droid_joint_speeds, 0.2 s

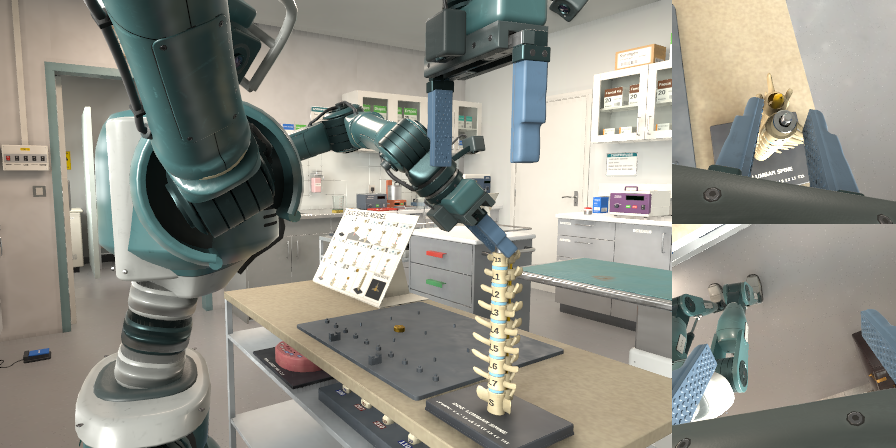R joints 29 121 2 118 -49 104 -155, 257 -384 1255, 0 0 -100, 0 -100 0, 110. L joints 110 -9 -98 92 -116 79 96, 460 -162 1130, 69 -13 -71, -19 -98 0, 32. Torso joints 453. Base. Camera 3 -739 1233, 32 94 -10, 95 -32 -1

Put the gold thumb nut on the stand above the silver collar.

[0.00, 0.00, 0.00, 0.00, 0.00, 0.00, 0.00, 0.00, 0.02, 0.01, 0.03, 0.05, 0.02, 0.03, 0.02, 0.71, 0.000, 0.000, 0.000, 0.00]
